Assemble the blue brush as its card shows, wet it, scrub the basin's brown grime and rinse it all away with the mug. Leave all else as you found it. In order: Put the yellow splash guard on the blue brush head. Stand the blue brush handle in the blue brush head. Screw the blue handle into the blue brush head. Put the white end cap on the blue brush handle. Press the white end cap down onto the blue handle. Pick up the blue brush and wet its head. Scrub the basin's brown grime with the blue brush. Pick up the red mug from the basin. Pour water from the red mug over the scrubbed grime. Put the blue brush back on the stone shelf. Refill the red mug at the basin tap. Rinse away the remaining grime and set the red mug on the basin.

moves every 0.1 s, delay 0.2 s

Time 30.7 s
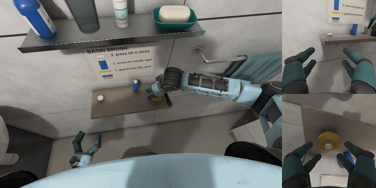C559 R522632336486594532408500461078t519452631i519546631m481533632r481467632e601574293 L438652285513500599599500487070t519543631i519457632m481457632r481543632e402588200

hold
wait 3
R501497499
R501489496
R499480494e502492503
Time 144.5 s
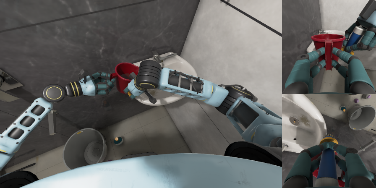C559 R494614328475591534427505432000t519495628i519505629m481512629r481485630e581585297 L467608337579534551553502415011t518513631i519486631m481486631r481513630e392590239

hold
R500498499 L503495498498501503500
R498498500501500501500 L505491498496501506500
R498497499 L506488499494501510500
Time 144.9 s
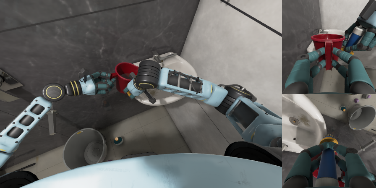C559 R494614328475591534427505432000t519495628i519505629m481512629r481485630e580585297 L467607337579535550553503415011t518513631i519486631m481486631r481513630e392589239

R498497498 L506487499493501511500
R499497497 L507487500493501511500
L507488500493501511500
R500498498 L508489501493501512500
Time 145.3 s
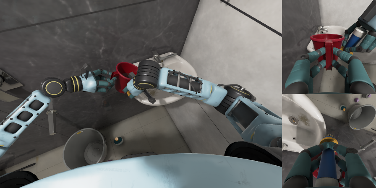C559 R493614328475590534427505432000t519495628i519505629m481512629r481485630e580585298 L469605337575546548552503415011t518513631i519487631m481487631r481514631e390585244

L509489501493501512500
L509490502493501512500
R500499499 L509490502493501511500
L508492502494501509500i500539471m500538473r500461473
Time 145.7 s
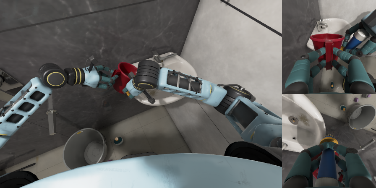C559 R493613328474590534427505432000t519495628i519505629m481512629r481485630e579585298 L471602338567561543552504415011t518513631i519487631m481487630r481514631e391583252

L507493501495501508500
R501499498 L507494500496501506500
L506495499496501506500
R503500496 L507496497496501505500
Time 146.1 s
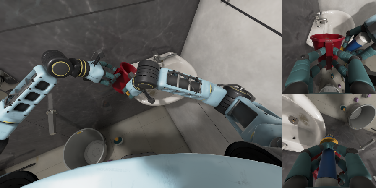C559 R493613328474590534427505432000t519495628i519505629m481512629r481485630e579585298 L473599339559571538551504414011t518514631i519487631m481487630r481514631e394582261

R503500494 L508497495497501504500
R505500490 L509497491497501504500
R506500488 L510497488497501504500
R508500485 L512497486497500504500
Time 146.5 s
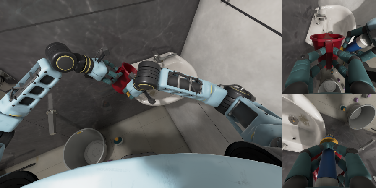C559 R493613327474590534427505432000t519495628i519505629m481512629r481485630e580585297 L475599339553577535551504414011t518514631i519487630m481487630r481514631e396581266

R510500485 L513497485497500503500
R512500485 L515497486498501503500
R513501486 L517497487497501503500
R515501488 L519497488497501504500
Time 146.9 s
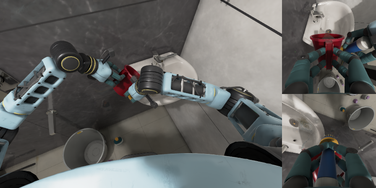C559 R495613322474590534427505432000t519495628i519505629m481512629r481485630e582586296 L478598335549581533551504414011t518514631i519487630m481487630r481514631e398581269

R516501489 L520498490497501504500
R518500491 L521498492498501504500
R518500493 L522498493497500504500
R519500495 L522497495497500504500
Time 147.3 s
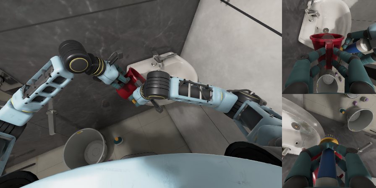C559 R500614318474590534427505432000t519495628i519505629m481512629r481485630e587586293 L484598332545584531550505414011t518514631i519487630m481487630r481514631e402581273

R519501496 L522498497497500503500r500461472
R519501498 L522498499498501503500
R518501500 L521499501498500503500
R516500501 L519498501498501503500
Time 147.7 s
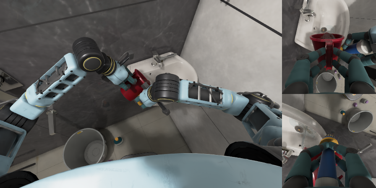C559 R506614317474590534427505432000t519495628i519505629m481512629r481485630e594585290 L491598330541587528550505413011t518514631i519487630m481487630r481514631e409581279

R513500501 L516499501497500503500
R508500500
L504499499500500499500
R499498498 L495499496502500495500
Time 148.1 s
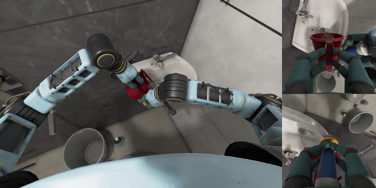C559 R512615317474590534427505432000t519495628i519505629m481512629r481485630e600582287 L498598331537589526550505413011t518514631i519487630m481487630r481514631e416580284

R497497497 L490499493505500491500i500538472m500537475r500460471
R495496497 L486499491506501488500
R496496497 L486500491506501488500
R497497497 L490499493
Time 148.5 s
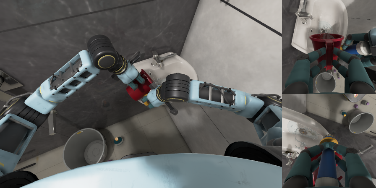C559 R513615317474590534427505432000t519495628i519505629m481512629r481485630e600582287 L498598331540587528550505414011t518514631i519487630m481487630r481514631e414581282

L495499496502500496500
hold
hold
hold
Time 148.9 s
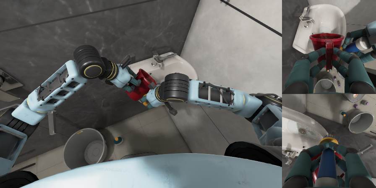C559 R512614316474590534427505432000t519495628i519505629m481512629r481485630e600582288 L495598329549581532550504414011t518514631i519487630m481487630r481514631e408584276

L500499498
hold
R499499499
hold
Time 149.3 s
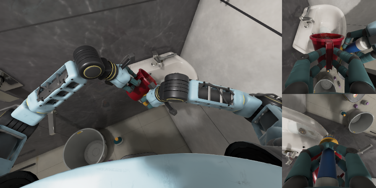C559 R512614316474590534427505432000t519495628i519505629m481512629r481485630e599582287 L495598329549581532550504414011t518514631i519487630m481487630r481514631e407584275

R499499499
hold
hold
Li500538474r500460470
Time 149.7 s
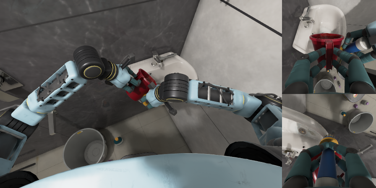C559 R512614316474590534427505432000t519495628i519505629m481512629r481485630e599582288 L495598329549581532550504414011t518514631i519487630m481487630r481514631e407584275

hold
hold
hold
hold
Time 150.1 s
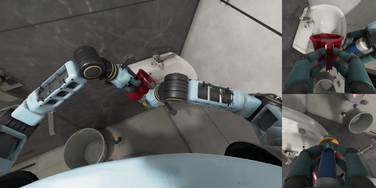C559 R511614316474590534427505432000t519495628i519505629m481512629r481485630e599582288 L495598329549581533550504414011t518514631i519487630m481487630r481514631e407584275

hold
hold
hold
hold
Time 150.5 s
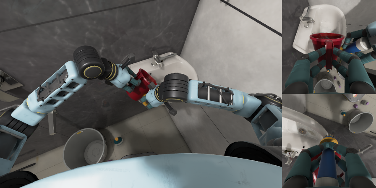C559 R511614316474590534427505432000t519495628i519505629m481512629r481485630e599582288 L495598329549581533550504414011t518514631i519487631m481487631r481514631e407584275

hold
hold
hold
hold
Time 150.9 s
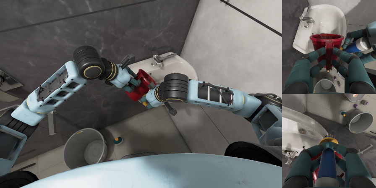C559 R511614316474590534427505432000t519495628i519505629m481512629r481485630e599582288 L495598329549581533550504414011t518514631i519487631m481487631r481514631e407584275

hold
hold
hold
hold
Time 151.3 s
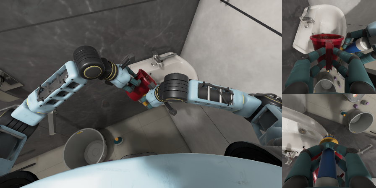C559 R511614316474590534427505432000t519495628i519505629m481512629r481485630e599582288 L495598329549581533550504414011t518514631i519487631m481487631r481513631e407584275

hold
hold
hold
hold
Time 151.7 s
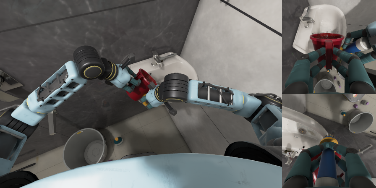C559 R511614316474590534427505432000t519495628i519505629m481512629r481485630e599582288 L495598329549581533550504414011t518514631i519487631m481487631r481513631e407584275

hold
hold
hold
hold
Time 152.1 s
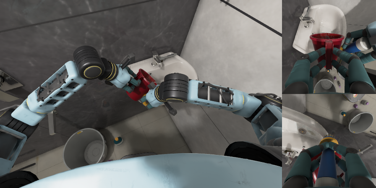C559 R511614316474590534427505432000t519495628i519505629m481512629r481485630e599582288 L495598329549581533550504414011t518514631i519487631m481487631r481513631e407584275

hold
hold
hold
hold
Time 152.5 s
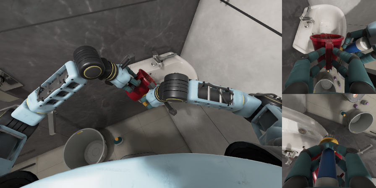C559 R511614316474590534427505432000t519495628i519505629m481512629r481485630e599582288 L495598329549581533550504414011t518514631i519487631m481487631r481513631e407584275

hold
hold
hold
hold
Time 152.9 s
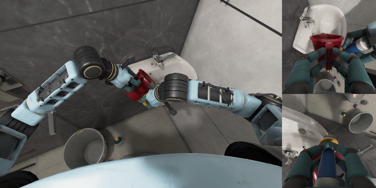C559 R511614316474590534427505432000t519495628i519505629m481512629r481485630e599582288 L495598329549581533550504414011t518514631i519487631m481486631r481513631e407584275

hold
Li500539472
hold
hold
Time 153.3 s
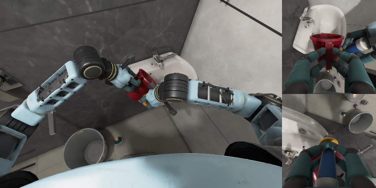C559 R511614316474590534427505432000t519495627i519505629m481512629r481485630e599582288 L495598329549581533550504414011t518513631i519487631m481486631r481513631e407584275

hold
hold
hold
hold
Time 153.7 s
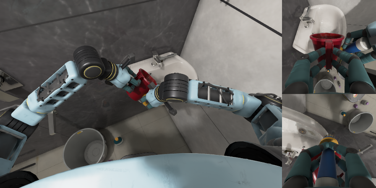C559 R511614316474590534427505432000t519495627i519505629m481512629r481485630e599582288 L495598329549581533550504414011t518513631i519487631m481486631r481513631e407584275

hold
hold
hold
hold
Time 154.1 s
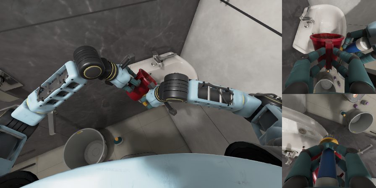C559 R511614316474590534427505432000t519495627i519505629m481512629r481485630e599582288 L495598329549581533550504414011t518513631i519487631m481486631r481513631e407584275

hold
hold
hold
Lm499539473
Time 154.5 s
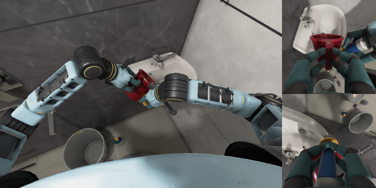C559 R511614316474590534427505432000t519495628i519505629m481512629r481485630e599582288 L495598329549581533550504414011t518513631i519487631m481486631r481513630e407584275

hold
hold
hold
hold
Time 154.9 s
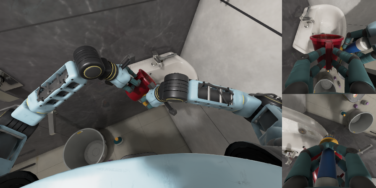C559 R511614316474590534427505432000t519495628i519505629m481512629r481485630e599582288 L495598329549581533550504414011t518513631i519487631m481486631r481513631e407584275

hold
hold
hold
hold
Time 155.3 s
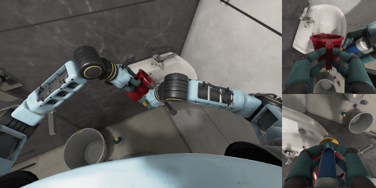C559 R511614316474590534427505432000t519495628i519505629m481512629r481485630e599582288 L495598329549581533550504414011t518513631i519487631m481486631r481513631e407584275

hold
hold
hold
R495499500500500499500 L494499500
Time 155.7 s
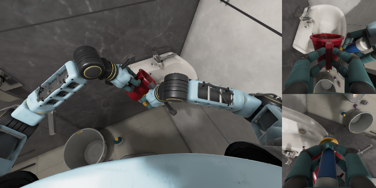C559 R511614316474590534427505432000t519495627i519505629m481512629r481485630e599582288 L495598329549581533550504414011t518513631i519487631m481486631r481513631e407584275

R489499501 L489499501499500500500
R484499502 L484499503
R482499503 L482499504499500501500
R482500503 L481499504
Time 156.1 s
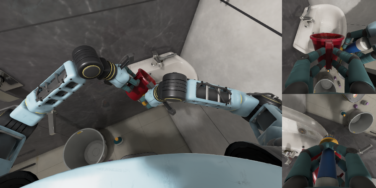C559 R510614317475591534427505432000t519495627i519505629m481512629r481485630e597583289 L493598329549581532550504414011t518513631i519487631m481486631r481513630e406584275

R482500503 L482499503
R482500503 L482499503499500501500
R482499503 L483498503
R482499503 L483498503499500501500
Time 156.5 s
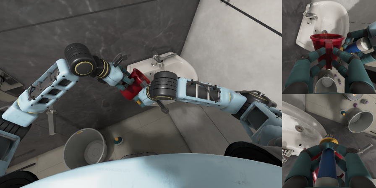C559 R504614318475591534427505432000t519495628i519505629m481512629r481485630e591585292 L487598331548582532550504414011t518513631i519487631m481486631r481513630e403583273

R484499502 L485498503
R489499501 L489499502500500501500
hold
hold
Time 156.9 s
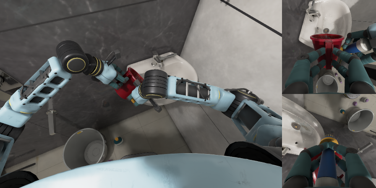C559 R498614319475591534427505432000t519495628i519505629m481512629r481485630e584586295 L481598333547583531550504414011t518513631i519487631m481486631r481513630e400582271

R501500499
hold
hold
hold
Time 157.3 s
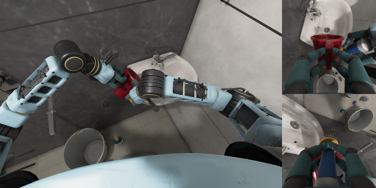C559 R496614320475591534427505432000t519495628i519505629m481512629r481485630e583586295 L480598333546583531550504414011t518513630i519487631m481486631r481513630e400581270

R500499499
hold
L501498498
hold
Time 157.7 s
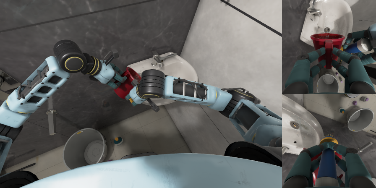C559 R496614320475591534427505432000t519495627i519505629m481512629r481485630e583586295 L480598333546583531550504414011t518513630i519486631m481486631r481513630e400581270

Lt501474486i499539472m499540472r499461470
hold
R501500500 L503499499499500501500
R502501501500500501500 L506499501497500504500
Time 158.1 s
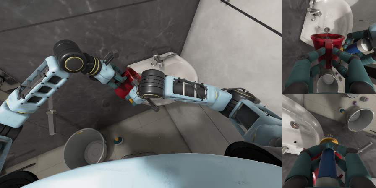C559 R496614320475591534427505432000t519495627i519505629m481512629r481485630e583586295 L480598333546583531550504414011t519513630i519486631m481486631r481513630e400581271

R503502502 L510498503496501506500
R504502502 L511498503495501508500
R503501502 L511498503496501508500
R502500501 L509498502496500507500
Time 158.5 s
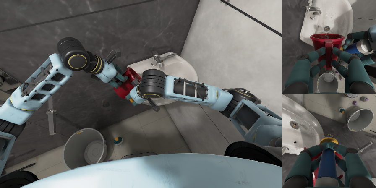C559 R497614320475591534427505432000t519495627i519505629m481512629r481485630e584586295 L481598334543586529550504414011t519513631i519486631m481486631r481513630e402581274

R501500502 L506498503497500506500
R501501504 L504499505497500505500
R500501506 L504499507497500504500
R499501508 L504500508497500504500
